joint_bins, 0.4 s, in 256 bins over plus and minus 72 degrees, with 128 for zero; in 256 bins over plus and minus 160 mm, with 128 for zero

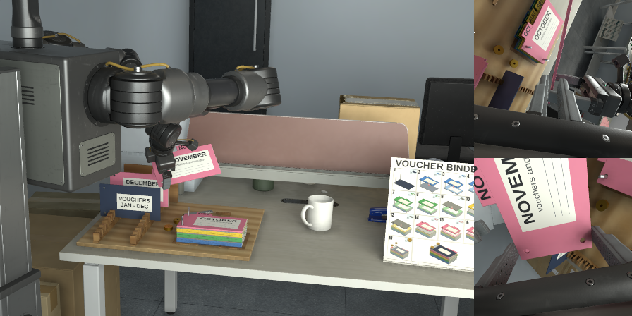R joints 89 21 -107 119 -47 -46 35, 532 -26 961, 57 39 -72, -45 -59 -67, 104. L joints 95 8 -111 54 -51 57 -75, 608 10 1028, -32 -64 -70, -62 -42 66, 14. Torso joints 775. Base. Camera -981 -974 1489, 87 41 -27, 43 -90 3

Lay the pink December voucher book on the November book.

132 123 129 117 108 153 154 220 135 137 122 147 130 108 116 32 128 128 128 128
